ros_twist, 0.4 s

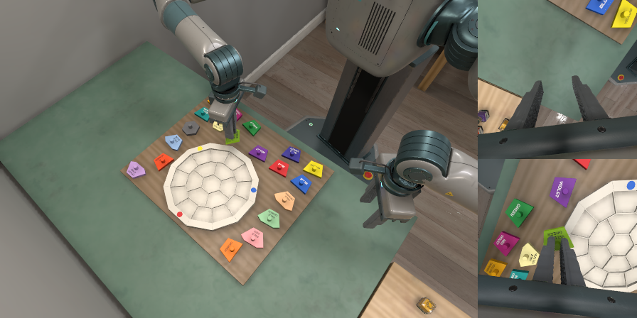R 528 -62 87, -1 0 -100, 86 51 -1, 10. L 422 347 123, -1 0 -100, -68 -74 0, 52. Base. Camera 796 368 808, -28 -41 -87, -80 61 -3

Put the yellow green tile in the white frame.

right_twist: {linear: {x: 0.060, y: 0.005, z: -0.002}, angular: {x: 0.02, y: -0.01, z: -2.05}}
right_gripper: {position: 0.000}
left_twist: {linear: {x: 0.036, y: -0.206, z: -0.090}, angular: {x: 0.00, y: 0.01, z: -1.28}}
left_gripper: {position: 0.030}
cmd_vel: {linear: {x: 0.000, y: 0.000}, angular: {z: 0.000}}
